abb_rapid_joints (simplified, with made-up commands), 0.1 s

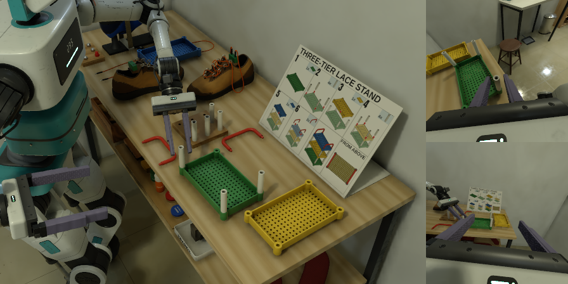R joints -38 15 78 133 -59 77 -52, 283 -387 285, 86 48 -16, 49 -87 1, 128. L joints 71 43 -95 116 -110 29 -2, 423 -36 100, 20 -75 -63, -97 -25 -1, 38. Torso joints 356. Camera 577 -1042 979, -5 77 -64, 100 5 -1
T_ROB_R: MoveAbsJ [-38.4,15.5,77.8,133.0,-58.6,77.4,-51.7], v10, fine, tool0;
T_ROB_R: g_MoveTo 128.0;
T_ROB_L: MoveAbsJ [70.7,43.1,-94.5,115.5,-109.7,29.3,-1.6], v10, fine, tool0;
T_ROB_L: g_MoveTo 38.4;
Set_torso [356.0];

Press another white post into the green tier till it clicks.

T_ROB_R: MoveAbsJ [-38.4,15.4,77.8,133.0,-58.7,77.4,-51.8], v10, fine, tool0;
T_ROB_L: MoveAbsJ [74.8,46.9,-93.1,119.3,-103.5,31.8,-3.7], v300, fine, tool0;
